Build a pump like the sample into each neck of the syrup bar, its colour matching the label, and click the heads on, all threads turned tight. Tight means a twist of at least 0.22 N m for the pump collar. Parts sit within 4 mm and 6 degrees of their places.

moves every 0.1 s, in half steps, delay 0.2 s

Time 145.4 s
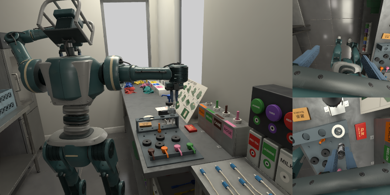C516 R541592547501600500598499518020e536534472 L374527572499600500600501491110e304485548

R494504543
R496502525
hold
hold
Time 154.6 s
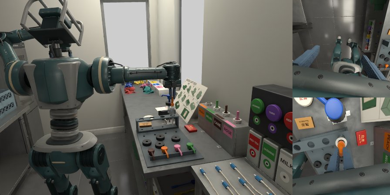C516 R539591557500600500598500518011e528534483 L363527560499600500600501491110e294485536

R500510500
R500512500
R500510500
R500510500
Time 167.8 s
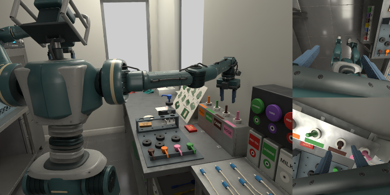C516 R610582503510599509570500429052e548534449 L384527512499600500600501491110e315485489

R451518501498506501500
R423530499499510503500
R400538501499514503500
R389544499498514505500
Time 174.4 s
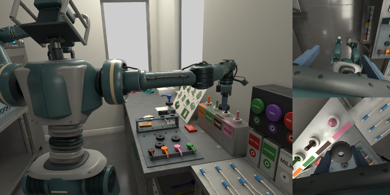C516 R599583482499600500466500406052e549530425 L384527512499600500600501491110e315485489

R548478491499508498500
R524488495
hold
hold
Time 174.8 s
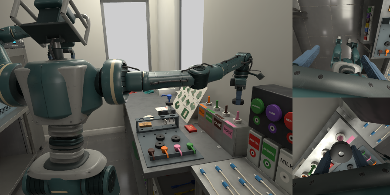C516 R613576479499600501458500409052e549533441 L384527512499600500600501491110e315485489

hold
hold
hold
R502520499500502500500
R504542500
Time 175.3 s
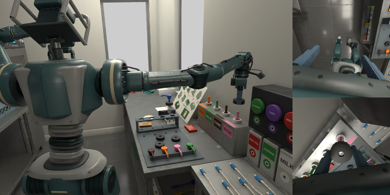C516 R613576479500600500459500409052e549533443 L384527512499600500600501491110e315485489

R504554500
R503554501
R502552499
R500550500
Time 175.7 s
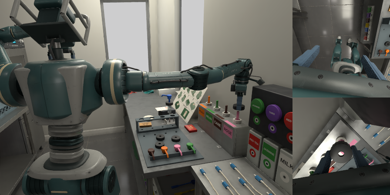C516 R614585479500600500458500409052e549535443 L384527512499600500600501491110e315485489

R500548500
R500540500
R500524500
hold
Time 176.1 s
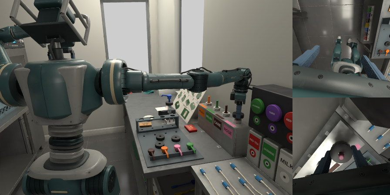C516 R614596479500600500458500409052e549537443 L384527512499600500600501491110e315485489

hold
hold
R501502502
R501506502
R501508502
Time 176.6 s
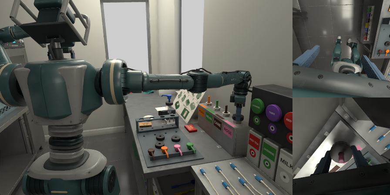C516 R614598479500600500458500409052e549538443 L384527512499600500600501491110e315485489

R500508500
R500510500
hold
R501506502
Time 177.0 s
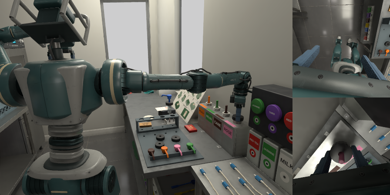C516 R614599480500600500458500409052e549539444 L384527512499600500600500491110e315485489

hold
R503502501500506500500
R503502501500544500500
R503502501500586500500
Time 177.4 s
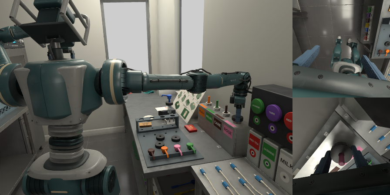C516 R614600479500600500457500410052e549539443 L384527512499600500600501491110e315485489

R502502499499604498500
R502502499499606498500
R502502499498606501500e501494502
R503502501498608501500
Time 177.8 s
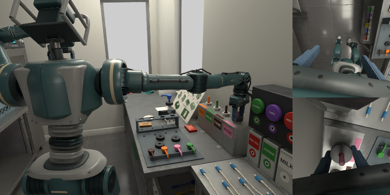C516 R614600479500600500413500451052e549539443 L384527512499600500600500491110e315485489

R503502501498608501500
R502502499500600500500
R504502499500564500500
R504502500500524500500
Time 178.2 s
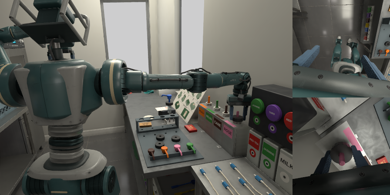C516 R614600479500600500404500527052e549538443 L384527512500600500600500491110e315485489

hold
hold
R502502499500500500500
hold
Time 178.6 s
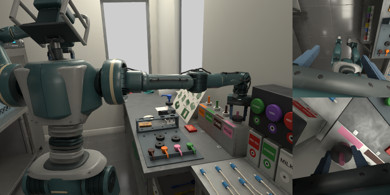C516 R614600479500600500411500545052e549538443 L384527512500600500600500491110e315485489

hold
hold
R500500500
hold
hold
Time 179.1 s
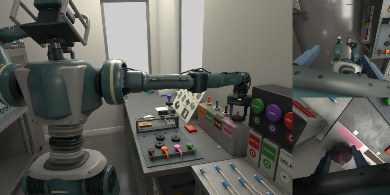C516 R614600479500600500411500545052e549538442 L384527512499600500600501491110e315485489

hold
R500500500500500500512
hold
hold
hold
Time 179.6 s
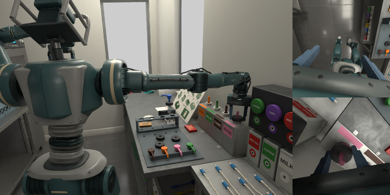C516 R614600479500600500411500545057e549538442 L384527512499600500600501491110e315485489

R502502499500492500500
R502502499500454500500
R503500501502414499500
R501500502502398499500
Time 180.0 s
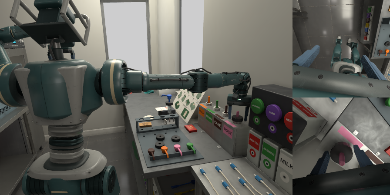C516 R614600479500600500410500543064e549538442 L384527512499600500600501491110e315485489

R501500502500396500500
R499500503500396500500
R499500503500396500500
R500500500500396500500
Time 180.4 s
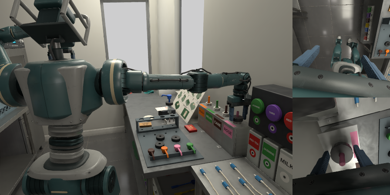C516 R614600479500600500404500473064e549539443 L384527512499600500600501491110e315485489

R498500501501396502500
R498500501501396502500
R500500500502396499500
R499500498502396499500
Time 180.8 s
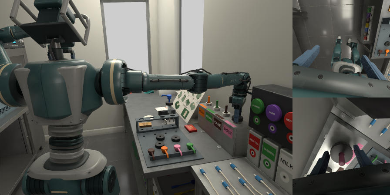C516 R614600480500600500451500413064e549539443 L384527512499600500600501491110e315485489

R499500498500396500500
R500500500500396500500
R501500502500396500500
R500500500500396500500
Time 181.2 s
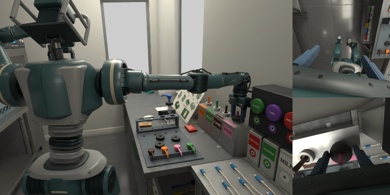C516 R614600479500600500528500404064e549539442 L384527512499600500600501491110e315485489

R500500500500396500500
R500500500500396500500
R500502500500406500500
R500502500500446500500
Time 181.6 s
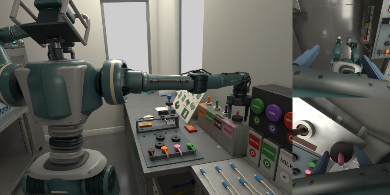C516 R614600480500600500588500452064e549539442 L384527512499600500600501491110e315485489

R500500500500482500500
hold
hold
R500500500500502500485
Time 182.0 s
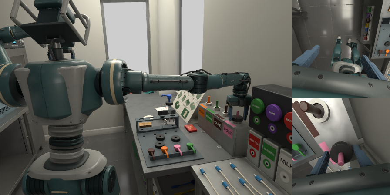C516 R614600480500600499600500495064e549539442 L384527512499600500600501491110e315485489

hold
hold
hold
R500500500500510500500
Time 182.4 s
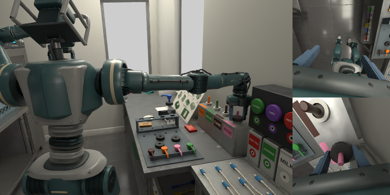C516 R614600480500600499600500494052e549539442 L384527512499600500600501491110e315485489

R500500500500548500500
R500500500500584500500
R500500500500600500500
R500500500500604500500
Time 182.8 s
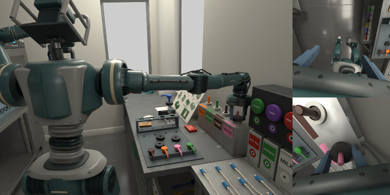C516 R614600480500600500598500479051e549539442 L384527512499600500600501491110e315485489

R500500500500604500500
R500500500500604500500
R500500500498604501500
R500500500498606501500
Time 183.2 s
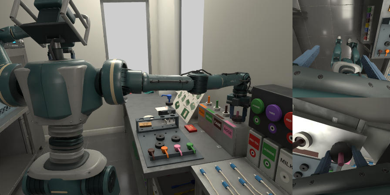C516 R614600480500600500555500417051e549540442 L384527512499600500600501491110e315485489

R500500500500604500500
R500500500498604501500
R500500500498604501500
R500500500497604499500
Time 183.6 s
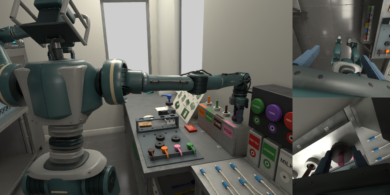C516 R614600480500600500480500402051e549540442 L384527512499600500600501491110e315485489

R500500500497604499500
R500500500500604500500
R500500500500604500500
R500500500498604501500
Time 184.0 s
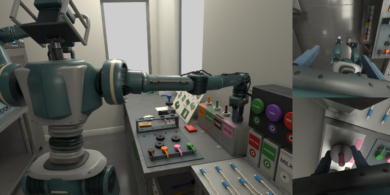C516 R614600480500600500416500445051e549540442 L384527512499600500600501491110e315485489

R500500500498602501500e498494501
R500500500500594500500
R500500500500556500500
R500500500500518500500
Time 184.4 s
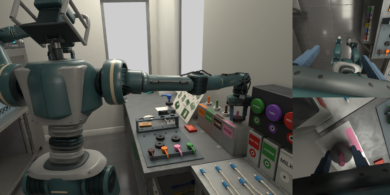C516 R614600480500600500402500520051e549540443 L384527512499600500600501491110e315485489

hold
hold
R500500500500500500513
hold
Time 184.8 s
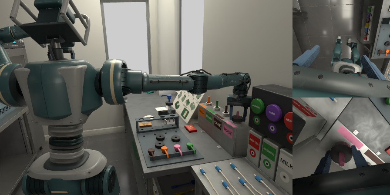C516 R614600480500600500410500544051e549539442 L384527512499600500600501491110e315485489

hold
hold
R500500500500490500500
R500500500500452500500
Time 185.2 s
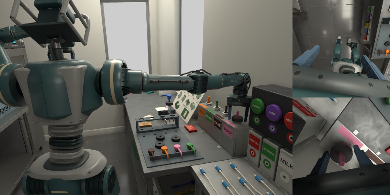C516 R614600480500600500410500545064e549539442 L384527512499600500600501491110e315485489

R500500500500414500500
R500500500500398500500
R500500500500394500500
R500500500500396500500
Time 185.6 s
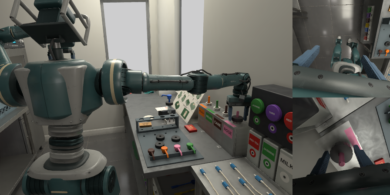C516 R614600480500600500400500502064e549540442 L384527512499600500600501491110e315485489

R500500500500398500500
R498500501501396502500
R498500501501396502500
R500500500502394499500
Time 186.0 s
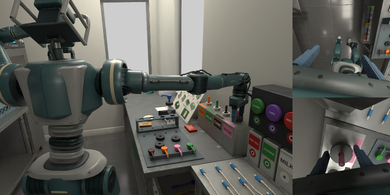C516 R614600480500600500428500430064e549540442 L384527512499600500600501491110e315485489

R502500499502394499500
R502498499502396499500
R498500501500398500500
R499500498500396500500
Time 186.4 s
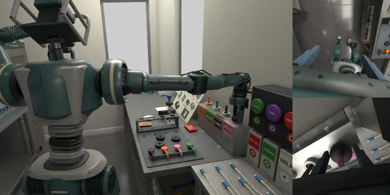C516 R614600480500600500500500400064e549540442 L384527512499600500600501491110e315485489

R500500500500396500500
R500500500500396500500
R500500500500396500500
R500500500500396500500
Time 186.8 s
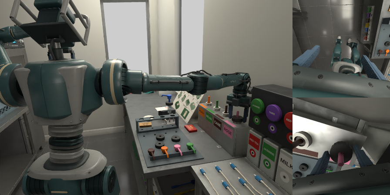C516 R614600480500600500571500430064e549540442 L384527512499600500600501491110e315485489

R500500500502406499500e502494499
R501500502500444500500
R500500500500482500500
hold
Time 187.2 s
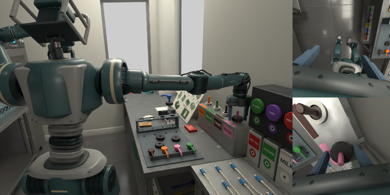C516 R614600479500600500600500493064e549540442 L384527512499600500600501491110e315484489

R500500500500500500500
R500500500
hold
R500500500500500500485
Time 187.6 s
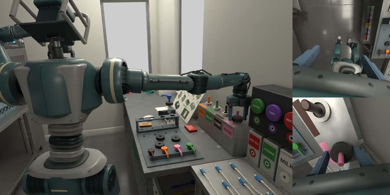C516 R614600480500600500600500497064e549540442 L384527512499600500600501491110e314484489

hold
hold
hold
R500500500500510500500
R500500500500548500500
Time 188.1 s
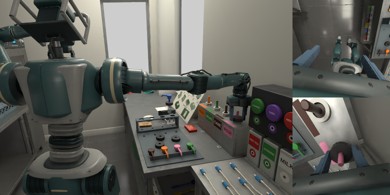C516 R614600480500600500600500497052e549540442 L384527512499600500600501491110e314484489

R500500500500586500496
R500500500500602500500
R500500500498604501500
R500500500498606501500
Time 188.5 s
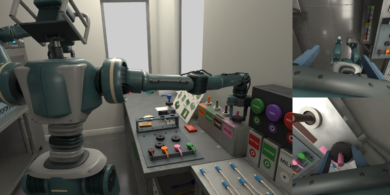C516 R614600480500600500593500463052e549540442 L384527512499600500600501491110e314484489

R498500501500606500500
R498500501500604500500
R498500501498604501500
R498500501498604501500
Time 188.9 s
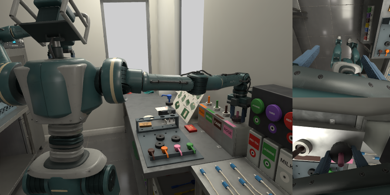C516 R614600480500600500539500408052e549540443 L384527512499600500600501491110e314484489

R498500501498604501500
R498500501498604501500
R498500501498606501500
R498500501498606501500
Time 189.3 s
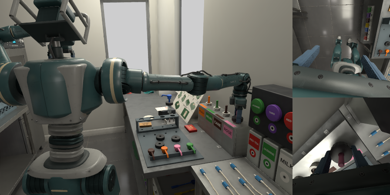C516 R614601480500600500462501407052e549540442 L384527512499600500600501491110e314484489

R498500501498604501500
R498500501499604503500
R498500501499602503500e500496504
R498500501499604503500
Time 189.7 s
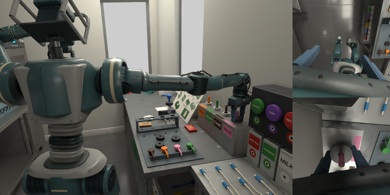C516 R614601480501600500407501463052e549540442 L384527512499600500600501491110e314484489

R498500501499596503500
R498500501499558503500
hold
R500500500501502502500
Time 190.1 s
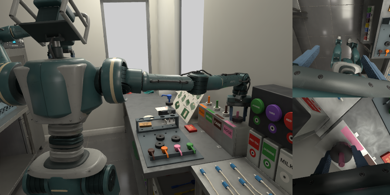C516 R614601480501600500407501537052e549540442 L384527512499600500600501491110e314484489

hold
R500500500500500500500
hold
hold
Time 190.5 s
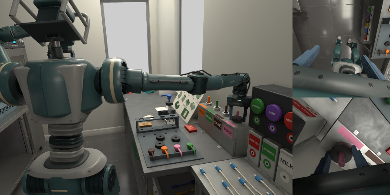C516 R614601480501600499411501545052e549540442 L384527512499600500600501491110e314484489

hold
R500500500500500500512
hold
hold
hold
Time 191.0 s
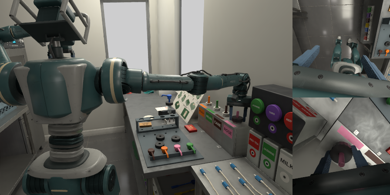C516 R614601480501600499411501545053e549540442 L384527512499600500600501491110e314484489

R500500500500494500500
R500500500501458502500
R500500500501420502500
R499500503501400502500
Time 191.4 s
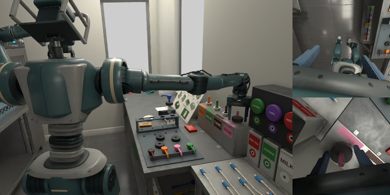C516 R614601480501600499410501543064e549540442 L384527512499600500600501491110e314484489

R500500500500396500500
R500500500502396499500
R502500499502396499500
R500500500500396500500
